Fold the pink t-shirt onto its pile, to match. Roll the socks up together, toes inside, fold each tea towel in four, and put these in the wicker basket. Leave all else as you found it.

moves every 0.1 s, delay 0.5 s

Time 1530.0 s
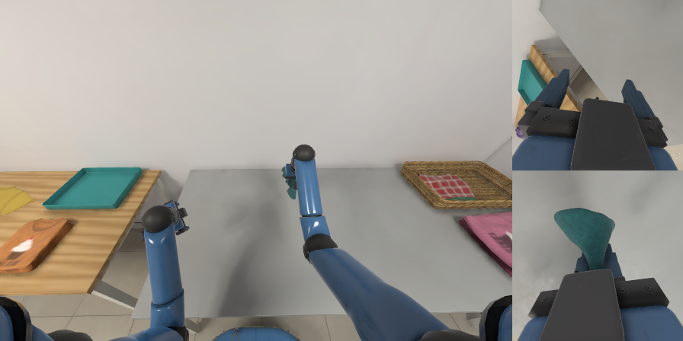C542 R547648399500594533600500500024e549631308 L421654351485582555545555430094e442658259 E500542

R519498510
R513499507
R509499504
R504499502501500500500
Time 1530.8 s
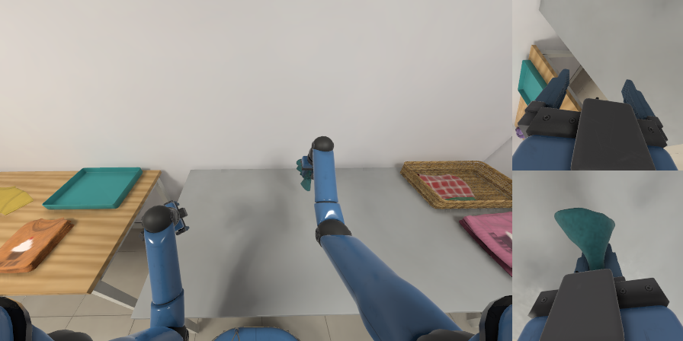C542 R563647408500594534600500500024e557624315 L421654351485582555545555430094e441658259 E500542

hold
hold
hold
hold
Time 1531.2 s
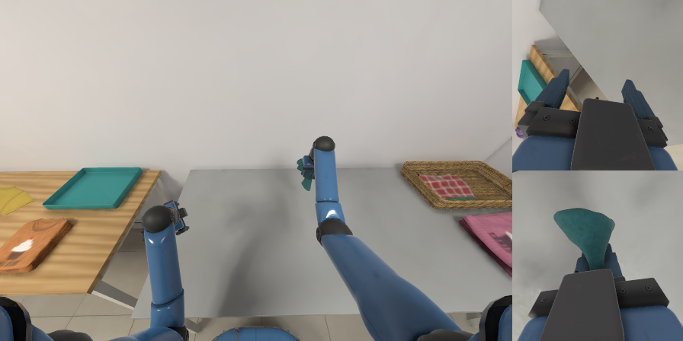C542 R563647408500594534600500500024e558624315 L421654351485582555545555430094e442658259 E500542

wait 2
B500499500
B500496500
B501492500
B501488500
B501483500
B501479500
B501476501
B502472501
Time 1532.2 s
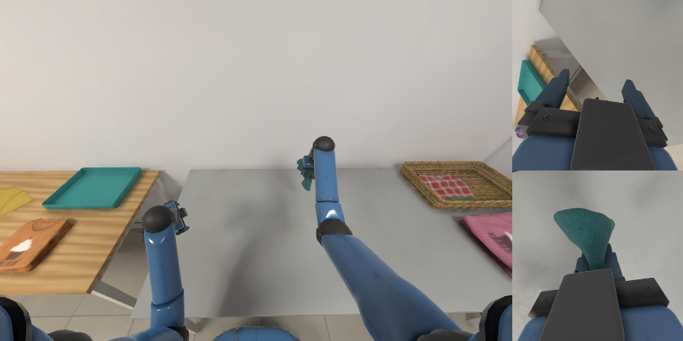C542 R563647408500594534600500500024e558624315 L422654351485582555545555430094e442658259 E500542

B502468501
B502465500
B502461500
B503457501
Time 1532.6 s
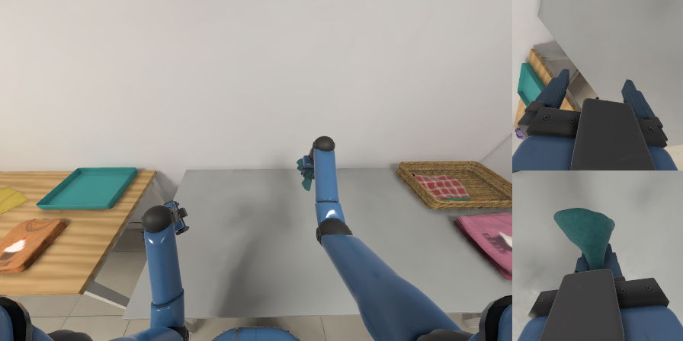C542 R563647408500594534600500500024e558624315 L421654351485582555545555430094e442658259 E500542

B503454501
B503452501
B503449501
B503446501
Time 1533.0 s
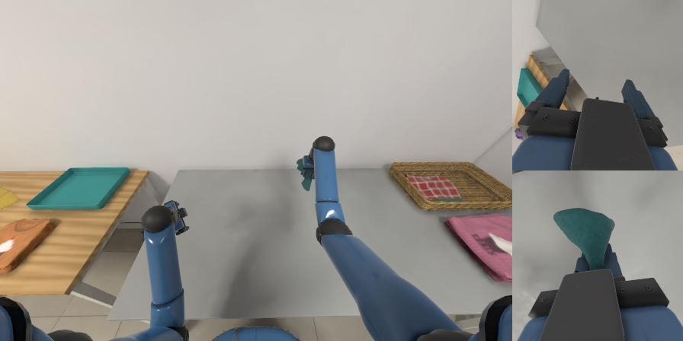C542 R563647408500594534600500500024e558624315 L421654351485582555545555430094e442658259 E500542

B503443501
B504441501
B504438501
R501500500 B504436501
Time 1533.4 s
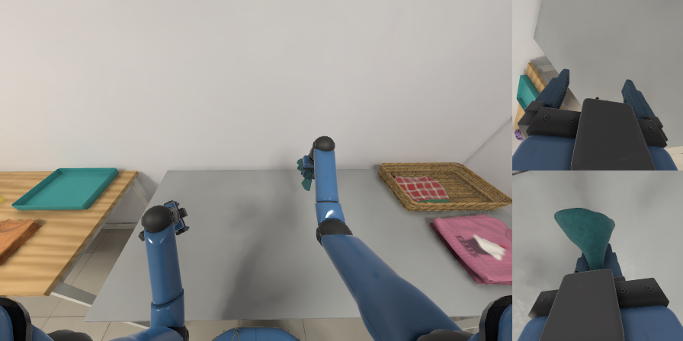C542 R563647408500594534600500500024e558624315 L421654351485582555545555430094e442658259 E500542

B504435501
B504433501
B504432501
B504431501
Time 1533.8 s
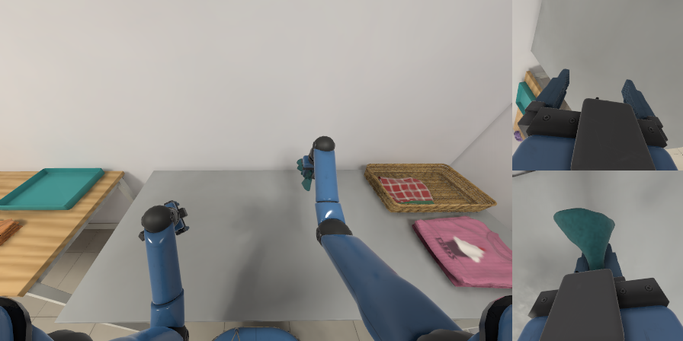C542 R563647408500594534600500500024e558624315 L421654351485582555545555430094e442658259 E500542

B504431501
B504429501
B504429501
B505429501
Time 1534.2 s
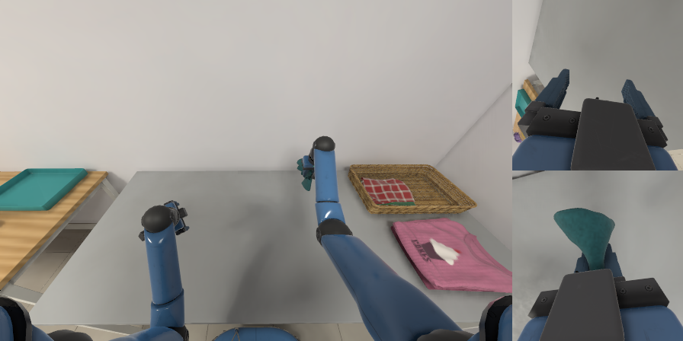C542 R563647408500594534600500500024e554624315 L421654351485582555545555430094e438658259 E500542

B505430501
B504429501
B504430501
B504431501
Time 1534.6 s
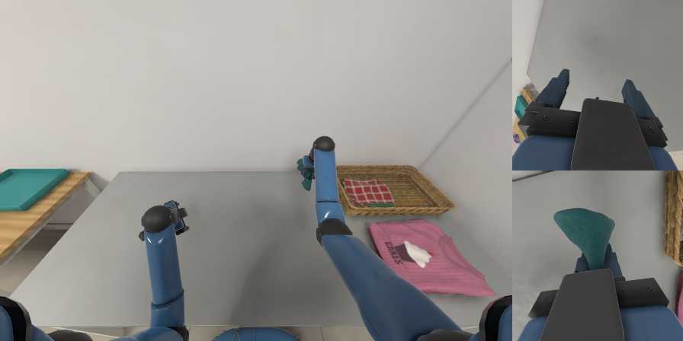C542 R563647408500594534600500500024e558624315 L421654351485582555545555430094e442658259 E500542

B504432501
B504433502
B504435501
B504436501
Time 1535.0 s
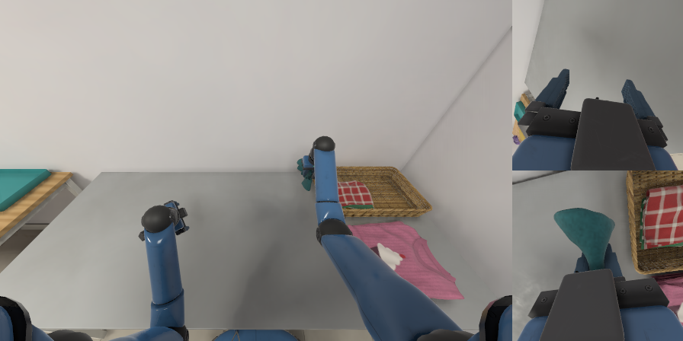C542 R563647408500594534600500500024e558624315 L421654351485582555545555430094e441658259 E500542

B504438501
B504440501
B503443501
B503445501
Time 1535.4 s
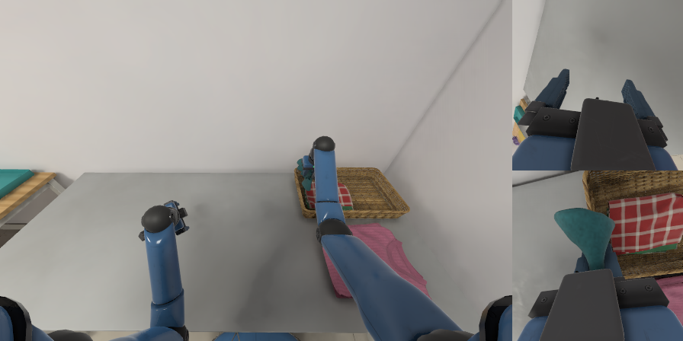C542 R563647408500594534600500500024e554624315 L421654351485582555545555430094e438658258 E500542

B503448501
B503451501
B503454501
B503457500
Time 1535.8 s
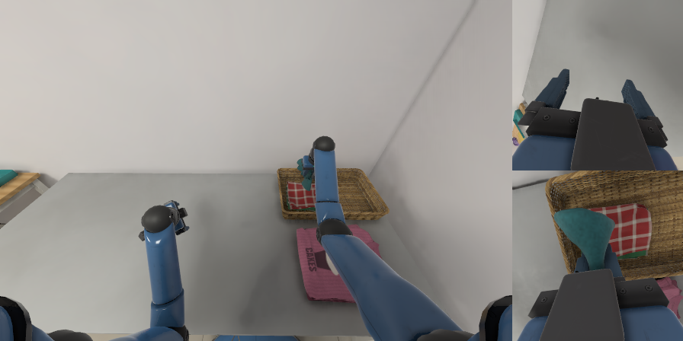C542 R563647408500594534600500500024e557624315 L421654351485582555545555430094e441658259 E500542

B503460500
B502464501
B502468501
B502472500
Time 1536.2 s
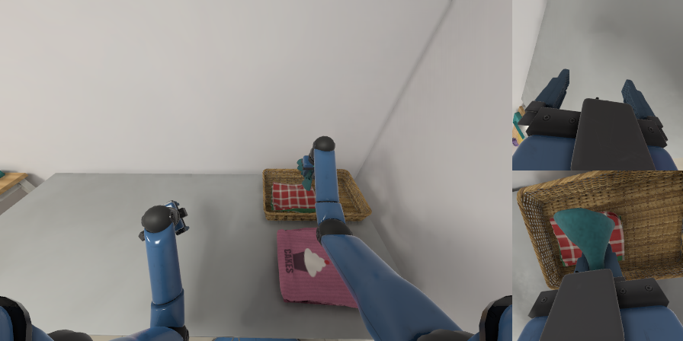C542 R563647408500594534600500500024e555624315 L421654351485582555545556430094e439658259 E500542

B501475500
B501479501
B501483501
B501487500
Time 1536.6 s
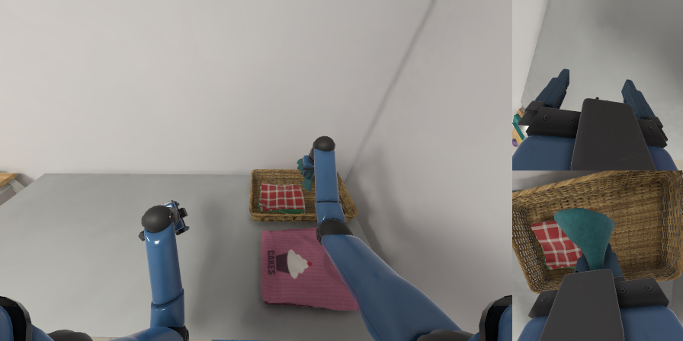C542 R563647408500594534600500500024e557624315 L421654351485582555545556430094e441658259 E500542

B500491500
B500495500
hold
hold
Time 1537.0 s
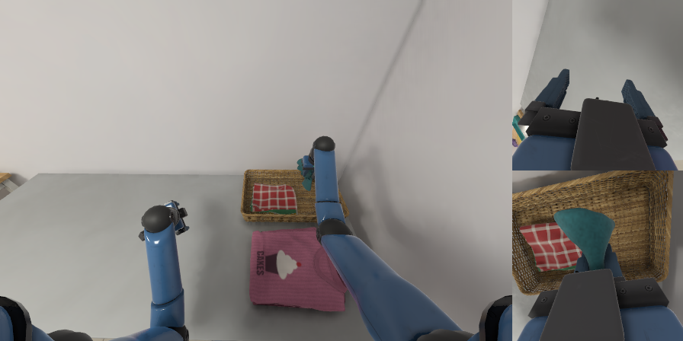C542 R563647408500594534600500500024e556624315 L421654351485582555545556430094e440658259 E500542

hold
hold
hold
hold
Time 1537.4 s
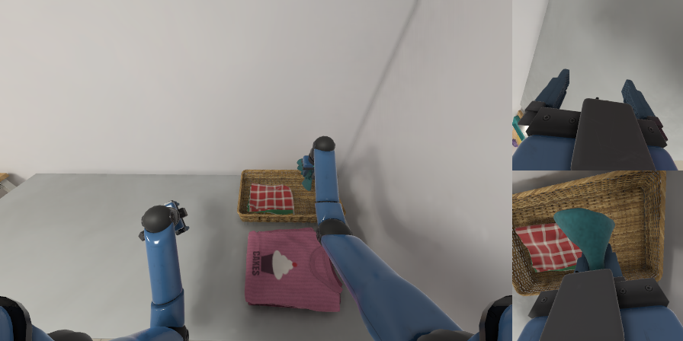C542 R563647408500594534600500500024e557624315 L421654351485582555545555430094e441658259 E500542

hold
hold
hold
hold
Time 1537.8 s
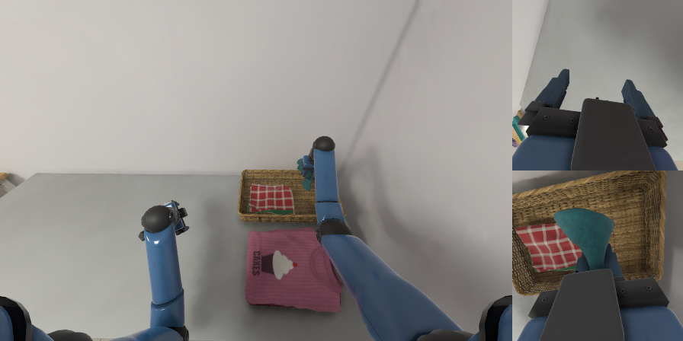C542 R563647408500594534600500500024e558624315 L421654351485582555545555430094e441658259 E500542

hold
hold
R499501499
R499503499
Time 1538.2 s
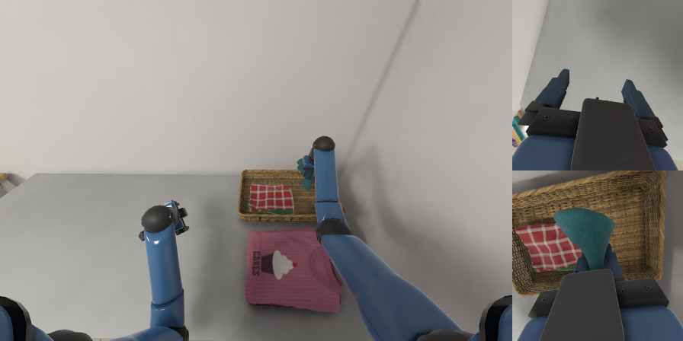C542 R563647408500594534600500500024e558624315 L421654351485582555545555430094e442658259 E500542

R498506499499500500500
R497508498
R497511497499500500500
R497513497
R497513498499501500500
R497513498498501500500
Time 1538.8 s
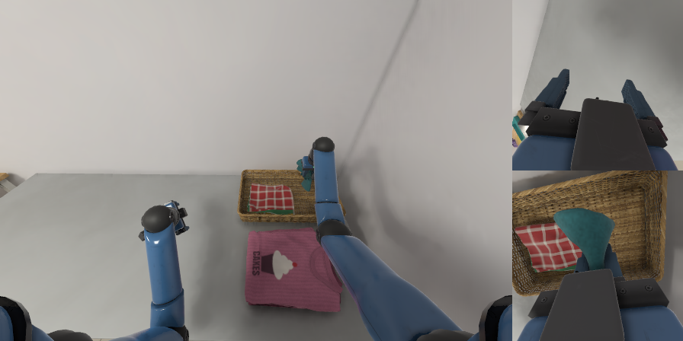C542 R563648408500594534600500500024e557624315 L421654351485582555545555430094e442658259 E500542

R498513498
R498513498499500500500
R499514498499500500500
R500514499498500500500
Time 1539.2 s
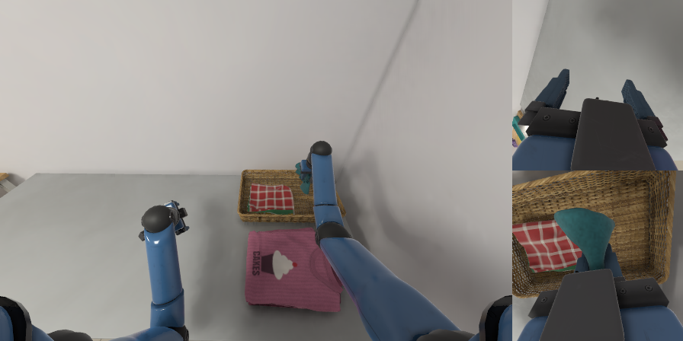C542 R561654407500595532600500499024e557626313 L421654351485582555545555430094e441658259 E500542

R500514499
R500513500499500500500
R500514500
R501513500499501500500
